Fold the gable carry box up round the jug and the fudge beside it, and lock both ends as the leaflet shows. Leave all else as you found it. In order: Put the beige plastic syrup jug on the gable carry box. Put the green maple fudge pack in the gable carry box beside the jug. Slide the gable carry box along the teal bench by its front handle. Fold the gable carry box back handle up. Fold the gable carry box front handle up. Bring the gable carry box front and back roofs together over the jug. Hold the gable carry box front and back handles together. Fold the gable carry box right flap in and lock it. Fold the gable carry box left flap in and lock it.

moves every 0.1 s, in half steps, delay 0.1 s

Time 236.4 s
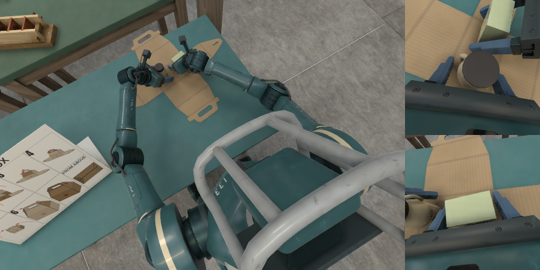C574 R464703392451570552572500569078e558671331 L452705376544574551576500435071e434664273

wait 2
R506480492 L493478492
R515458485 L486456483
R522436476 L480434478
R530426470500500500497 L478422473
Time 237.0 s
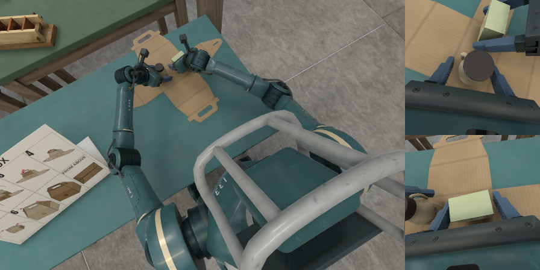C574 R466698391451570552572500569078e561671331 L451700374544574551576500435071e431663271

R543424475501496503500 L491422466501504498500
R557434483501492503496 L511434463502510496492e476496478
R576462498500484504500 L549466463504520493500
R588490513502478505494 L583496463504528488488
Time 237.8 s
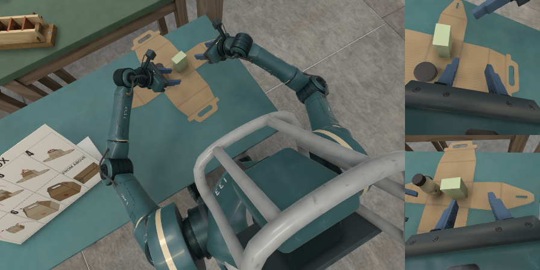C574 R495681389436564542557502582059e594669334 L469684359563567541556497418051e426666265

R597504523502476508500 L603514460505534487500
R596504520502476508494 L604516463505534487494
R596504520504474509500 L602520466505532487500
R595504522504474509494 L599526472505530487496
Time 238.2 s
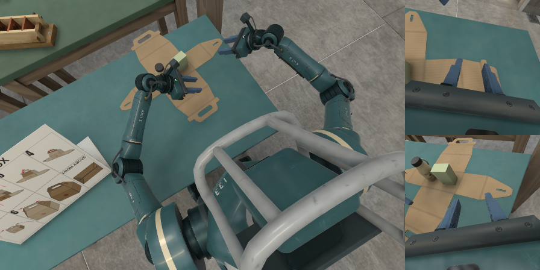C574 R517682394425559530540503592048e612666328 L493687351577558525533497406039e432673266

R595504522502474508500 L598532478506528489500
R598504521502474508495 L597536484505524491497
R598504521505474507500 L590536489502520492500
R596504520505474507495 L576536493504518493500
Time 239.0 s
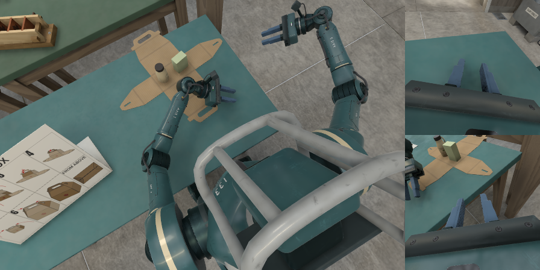C574 R559684403412548503504501600032e617662328 L528700344588547502502500400032e453680274

R519502503500494500500
R505502503500498500497
R499502502500500500497
hold
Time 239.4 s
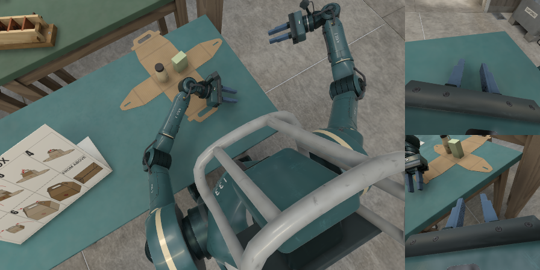C574 R564684404412547498498500600029e615660330 L529700344588547501501500400032e454680274

R500500500
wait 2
B499499503
B497496512
B495492525
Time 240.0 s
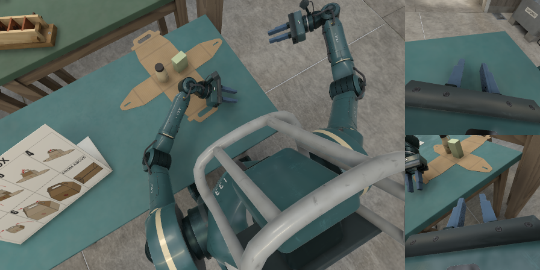C574 R564684405412547498498500600029e615660330 L529700344588547502502500400032e454680273

B493488537
B491484548
B489481557
B488478565
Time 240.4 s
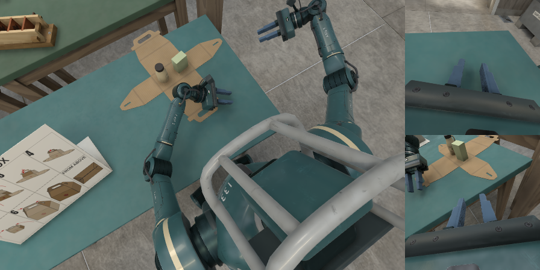C574 R551684406412547489487500599029e609660338 L522700343588547511512500401032e455680264

B487476571
B486475574
B486475574
B487476573
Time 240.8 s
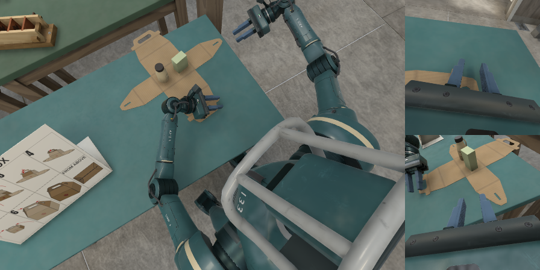C574 R525684406417547470467500594029e597660352 L511700338583547530533500406032e462680247

B488477569
B488479563
B490482555
B492485546
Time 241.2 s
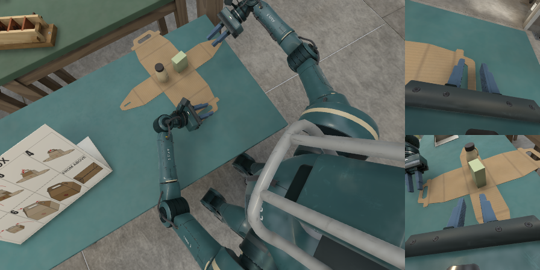C574 R500684400425547453447500585029e581660362 L500700330575547547553500415032e472680231

B493489534
B495493522
B498497509
hold
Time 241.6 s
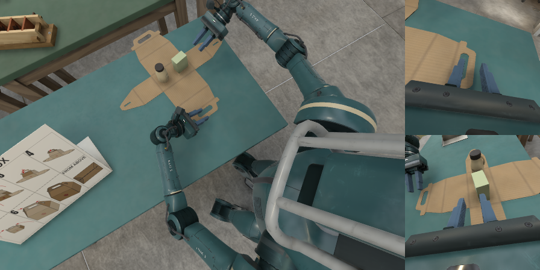C574 R487684395431547445438500579029e572660366 L496700326569547555562500421032e478680224

hold
hold
hold
hold
E493499
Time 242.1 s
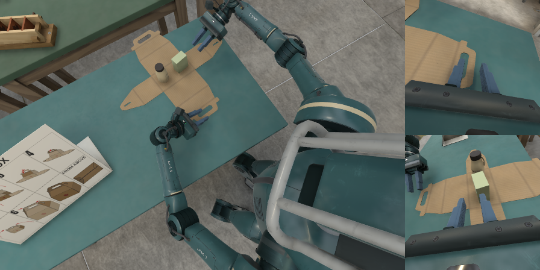C574 R487684395431547445438500579029e572660366 L495700326569547555562500421032e478680224

E470496
E439491
E413487
E403485
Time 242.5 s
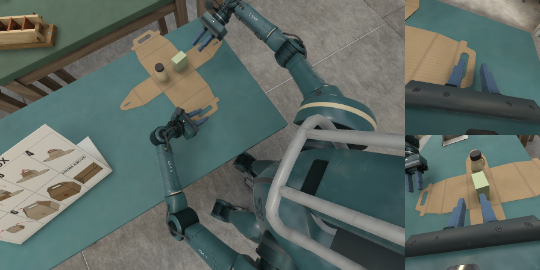C574 R487684395431547445438500579029e572660367 L495700326569547555562500421032e478680224

E415487
E445492
hold
hold
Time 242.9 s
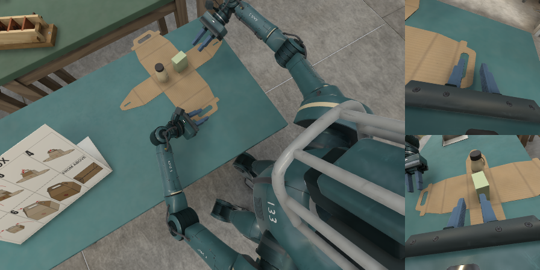C574 R487684395431547445438500579029e572660367 L495700326569547555562500421032e478680224

hold
hold
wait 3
L502504501
L502510501
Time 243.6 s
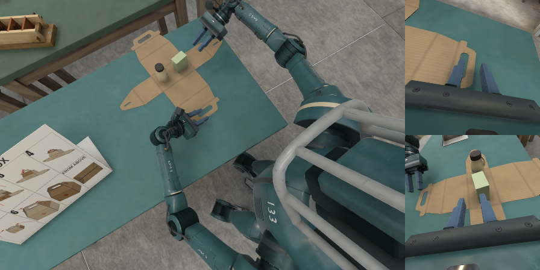C574 R487684395431547445438500579029e572660367 L495700326569547555562500421032e478680224

L503512502
L504510501
L504510501
L503512502
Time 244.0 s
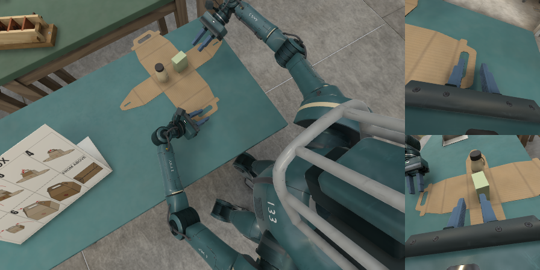C574 R487684395431547445438500579029e572660367 L496703326569547555562500421032e479680224

L503512502500502500500
L502512501
L502510501
L502512501
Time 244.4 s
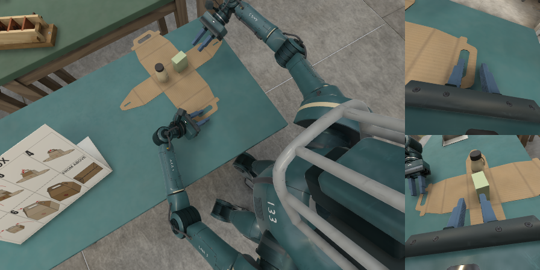C574 R487684395431547445438500579029e572660367 L497705326570547554561500421032e480681225

L500512500
L500510500
L500500500500500500497
hold
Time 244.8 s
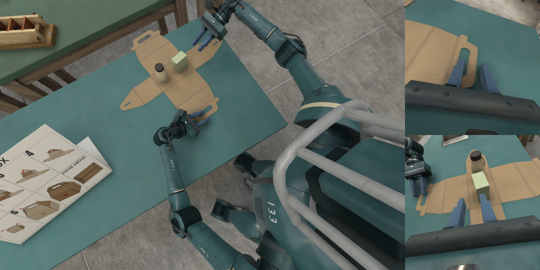C574 R487684395431547445438500579029e572660367 L497706327570546554561500421032e480681225

hold
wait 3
L500502500499500502500
L500502500499500502471
hold
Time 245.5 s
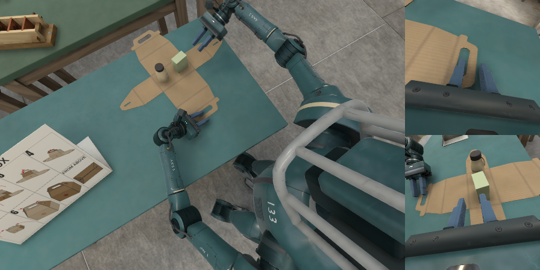C574 R487684395431547445438500579029e572660367 L497706326570547554561500421029e480681225

hold
hold
hold
hold
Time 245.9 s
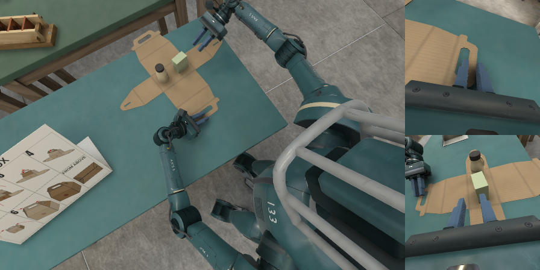C574 R487684395431547445438500579029e572660367 L497706326570547554561500421016e480681225

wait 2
L512498484
L526494464
L539494447
L546498440
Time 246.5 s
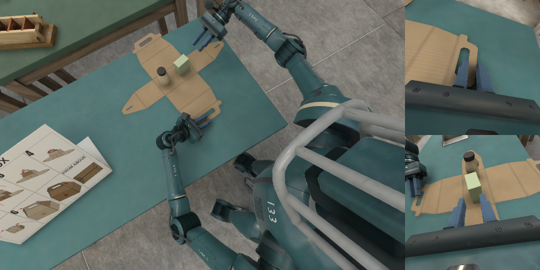C574 R487684395431547445438500579029e572660367 L501706321569547555562501421017e480684220

L549502437
L549502437
L549500437
L549500437
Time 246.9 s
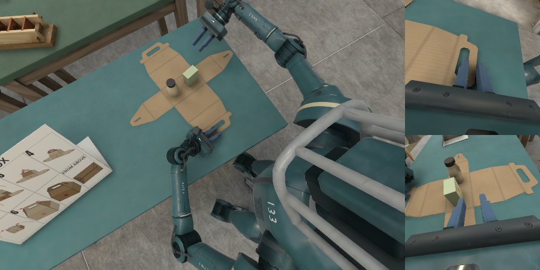C574 R487684395431547445438500579029e572660367 L511706308569547555562501422016e480689205

L549502437
L549502437
L549502437
L549502437
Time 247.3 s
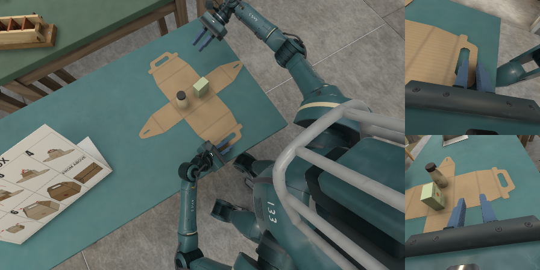C574 R487684395431547445438500579029e572660367 L522706294569547555562501421016e483693191

L549502437e521508444
L549502437498502499500
L548502438
L545502441
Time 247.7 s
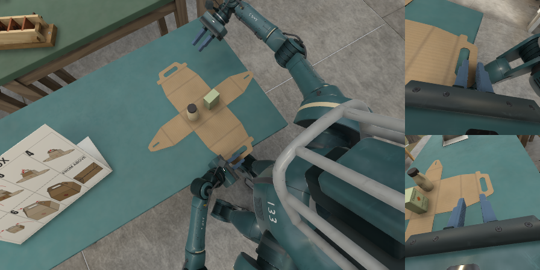C574 R487684395431547445438500579029e572660366 L533706280569547555562500421016e487694178

L537502453
L528502466
L513502482
L505500494
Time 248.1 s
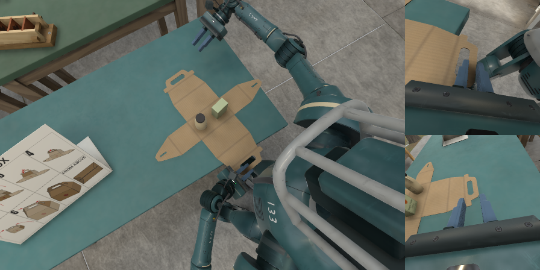C574 R487684395431547445438500579029e572660366 L540706271570547554562500421016e490693168

hold
hold
L500502500500500500511
hold
L500500500
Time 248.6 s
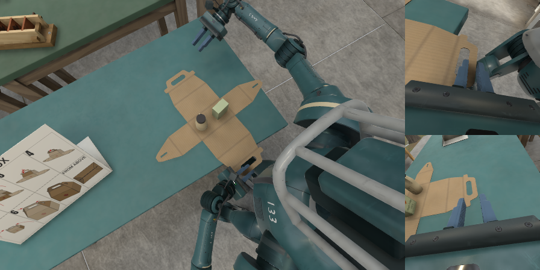C574 R487684395431547445438500579029e572660367 L540706270570547554561500421022e491693167

hold
R497502498 L500498500
R484506488 L498490499502502501500
R469514475 L498484496506504505516
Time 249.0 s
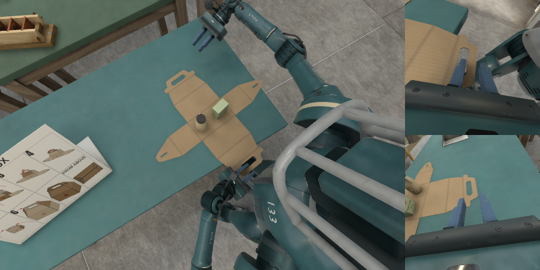C574 R486684394430547445438500579029e572660366 L540706270570547554561500421027e491693167

R451522462 L494494491513508512500
R438526452 L491510489519512519525
R429528448 L490518490522514521500
R430532447 L491522496523514519520
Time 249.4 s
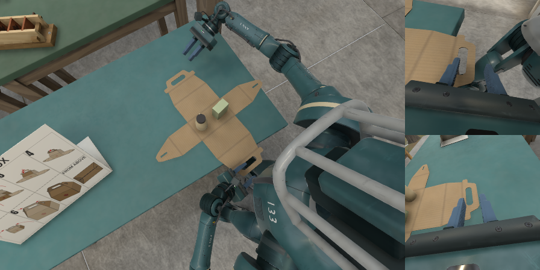C574 R475689385431547445438500578029e568664364 L539706268568548555555515418054e489692166

R443538456 L493526502523514519500
R461544472 L495528506520514520517
R481542489 L493526512517512517500
R495534496 L489522519514510515517
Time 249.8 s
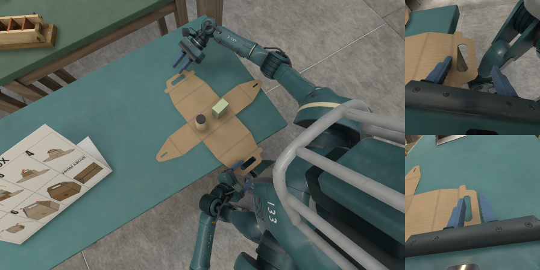C574 R464698377431547445438500578029e561668360 L538711269567549556542537417082e489691164

R500520500 L479516529506506509500
L469510542499502502517
L465508548
L467500548494498501503
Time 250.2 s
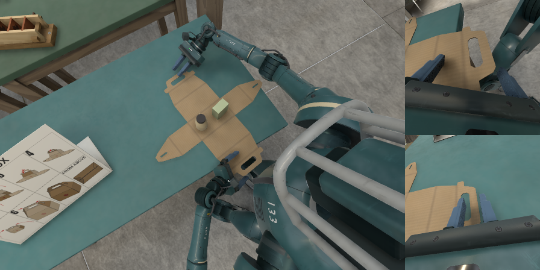C574 R464702377431547445438500579029e559669359 L533712276567548556536545418109e488692170

L476488532
L488480516
L498484506
L500494500
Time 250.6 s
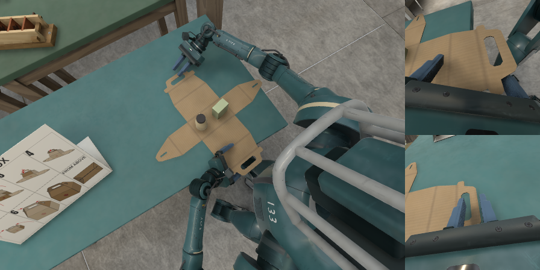C574 R464702377431547445438500579029e559669359 L529709282566550556537544418110e485692177

hold
hold
R500504500
R500508503
R500510503
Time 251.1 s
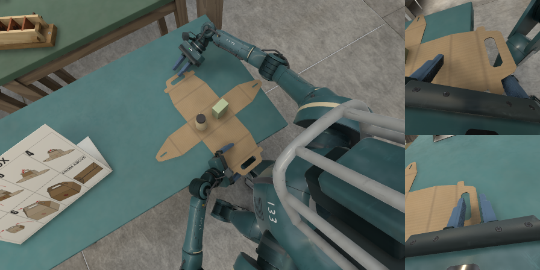C574 R464702377431547445438500579029e559669359 L529709282566550556537544418110e484692177

R500510503
R500510503
R500512503
R500512500
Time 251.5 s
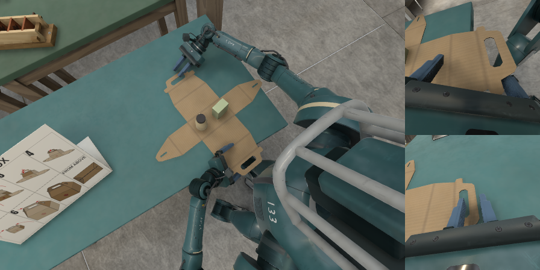C574 R464704378431547445438500579029e558669359 L529709282566550556537543418110e484692177

R498510499
R500510500
R500508500
R500512500
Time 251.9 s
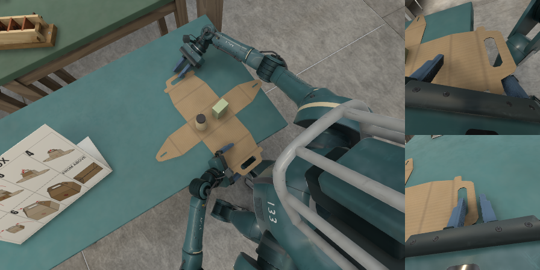C574 R464706377431547445438500578029e557669358 L529709282566550556537544418110e484692177

R500500500
hold
hold
hold
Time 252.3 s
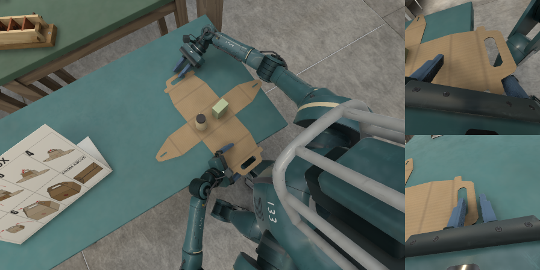C574 R464706377431547445438500579029e557669358 L529709282566550556537543418110e484692177

hold
hold
R500502500
R500504500500502500471
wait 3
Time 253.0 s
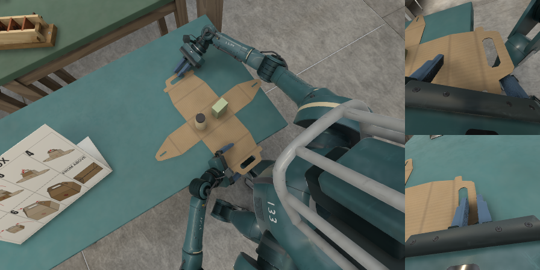C574 R464706378430547446439500579017e558670358 L529709282566550556537543418110e484692177

hold
hold
R501492498506498502500 L494486501
R502480497511498508500 L492470501
R504466495516500512500 L492460501
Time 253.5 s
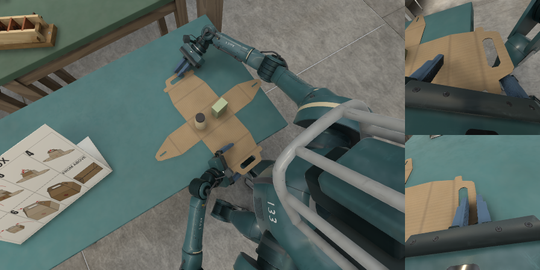C574 R464706378430547447439498579017e559670358 L528708282566550556537543418110e484692177

R505458494520500517500 L493454502
R507452490523498519500 L494450505
R509446487525498520500 L492446507
R513446485525498520500 L490446510
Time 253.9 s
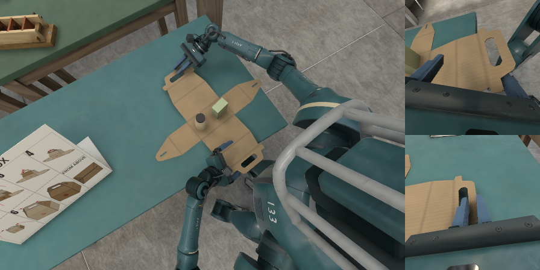C574 R464697377424546454440479577017e569671360 L526698283566550556537543418110e480689180

R515448483526498522500 L488448513
R514448481527498520500 L484450515500498500500
R516448477526498519500 L480452517500494500500
R520448473525498520500 L476454520500492500500
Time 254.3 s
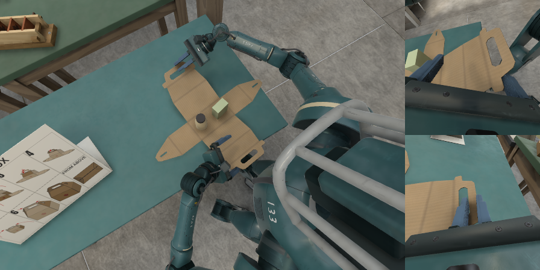C574 R467685373417542464446454570017e581671362 L523686285566550556537543418110e475686185

R522450469526498522500 L472454522500492500500
R525452466526498519500 L471458523500490500500
R528456466526498519500 L470460525502490501500
R529460464526498519500 L468464526502490501500
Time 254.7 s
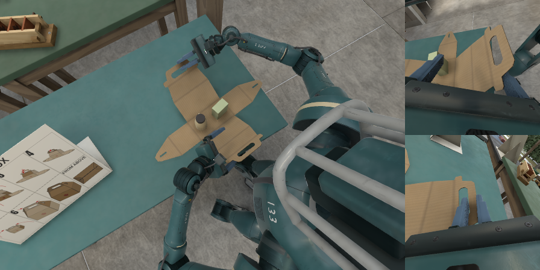C574 R472674367411535472455432558017e592668363 L518676290562550560543543420110e471681190

R528462461526498519500 L466466530500490500500
R531464458527498520500 L463470530500490500500
R533468458526498519500 L463472530501490498500
R531474461521498515500e539486491 L464474528501488498500
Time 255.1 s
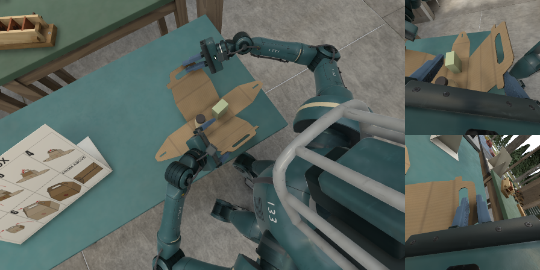C574 R478664359406525478468415542017e604664362 L510669296557550565548543424110e468677195

R527480463518498513500e533488492 L466476530502486501500
R526484464516498512500 L465480531502486501500
R526486464515498511500 L463482530500488500500
R526488464515500511500 L463486530500488500500
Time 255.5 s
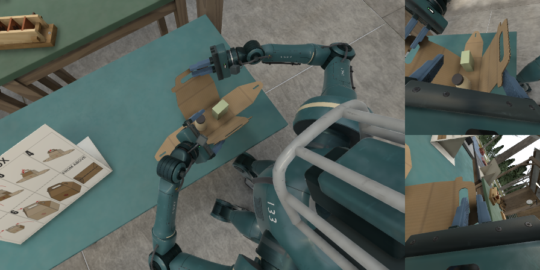C574 R485659351403516481479406528017e613660361 L502664302551550570556544429110e466674199

R527490463515500511500 L464488533500486500500
R526494464513498509500 L463492530500486500500
R524496468513498509500 L467494528500488500500
R523498472511500508500 L471498526502490501500
